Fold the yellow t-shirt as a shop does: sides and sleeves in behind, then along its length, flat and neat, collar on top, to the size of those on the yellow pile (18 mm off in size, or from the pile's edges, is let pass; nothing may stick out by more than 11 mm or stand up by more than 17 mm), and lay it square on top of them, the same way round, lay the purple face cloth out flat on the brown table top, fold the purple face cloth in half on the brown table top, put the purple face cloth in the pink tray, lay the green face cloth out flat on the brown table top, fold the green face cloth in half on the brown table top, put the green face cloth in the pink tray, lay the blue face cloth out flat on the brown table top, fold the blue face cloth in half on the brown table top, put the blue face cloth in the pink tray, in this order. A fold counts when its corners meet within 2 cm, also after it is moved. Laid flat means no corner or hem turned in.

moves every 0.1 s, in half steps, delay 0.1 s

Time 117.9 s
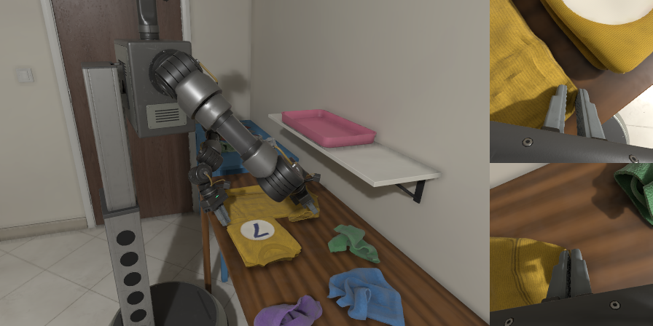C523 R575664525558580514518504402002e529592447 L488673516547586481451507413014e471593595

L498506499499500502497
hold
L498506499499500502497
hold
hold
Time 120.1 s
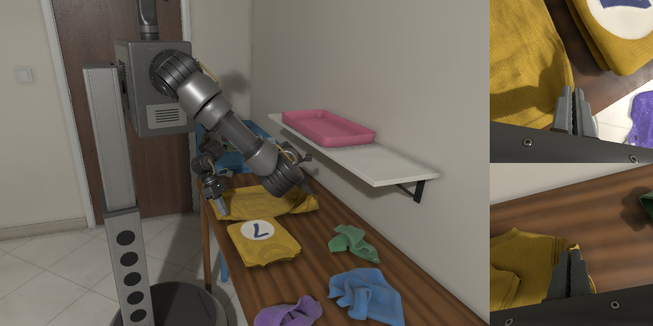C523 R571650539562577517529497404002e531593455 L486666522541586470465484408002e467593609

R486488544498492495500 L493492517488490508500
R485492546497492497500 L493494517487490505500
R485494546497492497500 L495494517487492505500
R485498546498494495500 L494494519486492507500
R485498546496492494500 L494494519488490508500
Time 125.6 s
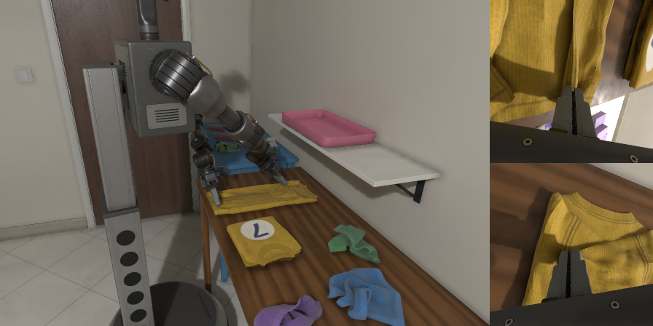C523 R553668595567574508555458428002e507585527 L477671546534573441516433427002e436593643

hold
R500498500500500500516 L500498500500500500516
L500496500
R500496500 L500494500
R500494500 L500494500
R499494502 L498496504
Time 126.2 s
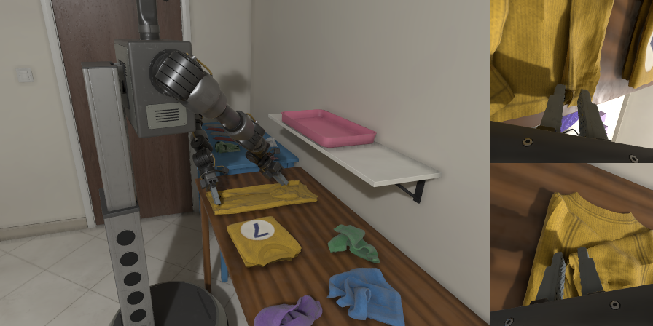C523 R553668596567574508555458428018e508585527 L477670546534573441516433427018e436593644

R498494504 L497498507
R497492507 L497500512
R494490508 L496500516
R490486509 L493498521
R485480509 L492498523
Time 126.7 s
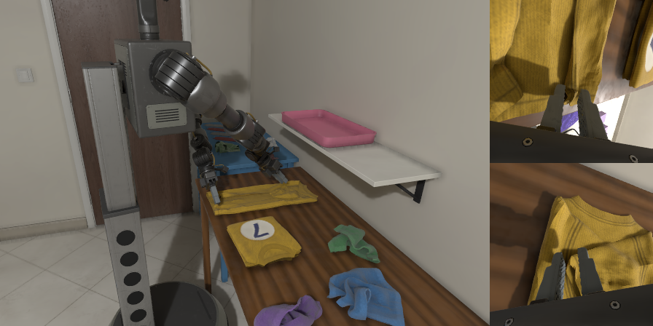C523 R552666597567574508555458428018e508585528 L476670549534573441516433427018e435592645

R485474505 L492494523
R485472500 L493490521e494482519
R484472496 L494480519
R483472493 L496474516
R486474487 L496468516
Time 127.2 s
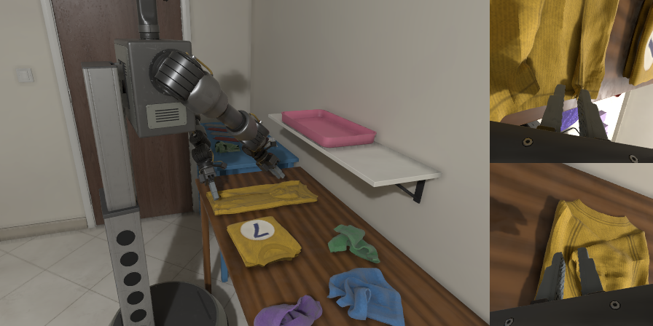C523 R548659598567574508555458428018e511585525 L475667554534573441516433427018e433589650

R488478486 L495468511
R493486491 L498478506
hold
hold
hold
R501500498501500503493 L502500496504502500493
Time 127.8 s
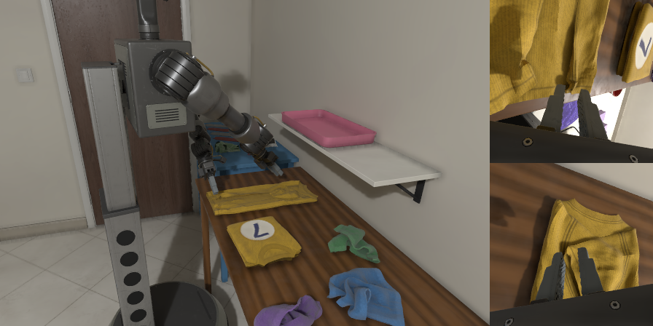C523 R546656595567574508555458428018e514586521 L474661556534573441516433427018e431585653

R503500497502498505500 L505498493508504501500
R505502493505498509500 L509496489516506503500
R508502492507498509500 L514496487523508503496
R508502491508498512496e520502478 L516496483527510503500e579488468
R508504491508498512500 L515496480528512501500e589484459
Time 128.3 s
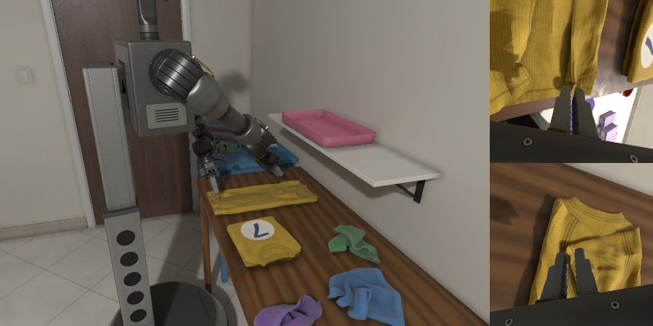C523 R547656595563577511558463427011e516587518 L476661554531579447514441421004e439584650

R510504491510498513500 L515498480530512502500e594482448
R508506491510498513500 L515498480530512502500e595482436
R508506491509498515500 L514498478532512503500
R508508491509498515500 L512498477530512502500
R510508491509498515500 L512500477530512502500
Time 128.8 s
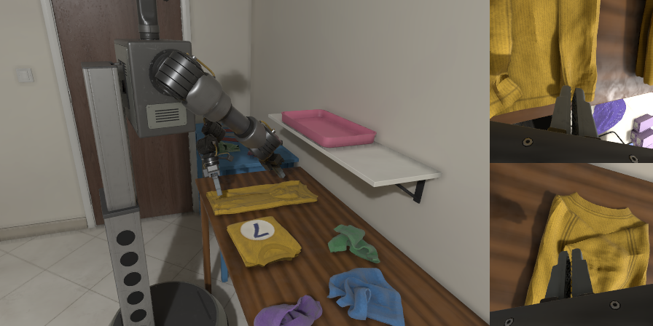C523 R549657592554583518563475426004e521588511 L479660550526590465506463407004e461580637

R511512489510498513500 L509502478532510503500
R508514492511498515500 L510510476530510500500e561498391
R508520491513498516500 L509520473529510499500e536518396
R508524492511498515500 L506532476527510498500e519526410
R507526494510498513500 L504536480522508499500
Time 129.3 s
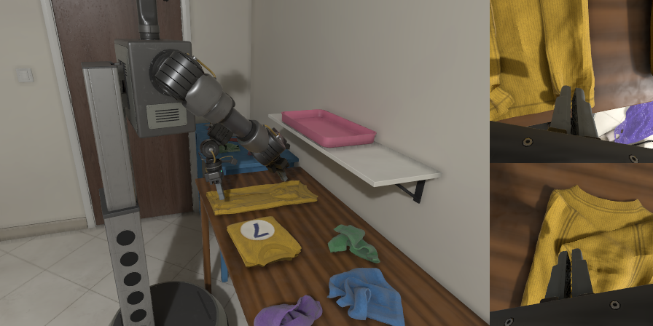C523 R552660590542587526566490426004e523590505 L482662544523596486497487401004e477579613

R506520496507498509500 L504532486516506498500
R503516497505498509500 L502522490510504498500
L500512496
R501504498
R500500500 L500500500
